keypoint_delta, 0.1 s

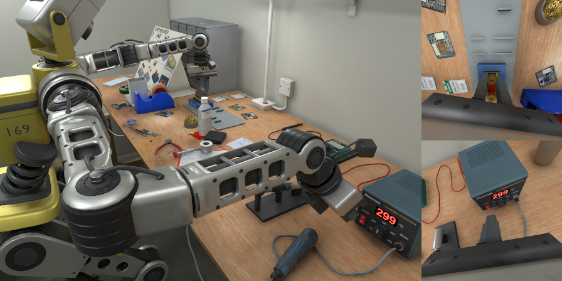R 257 391 454, 60 77 22, 33 0 -94, 0. L -39 397 1190, 1 100 0, -97 1 -25, 19. Base. Camera 460, -1 46 89, 100 2 0

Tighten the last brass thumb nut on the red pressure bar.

R500500500 L500505500508500509492500491 B500500500
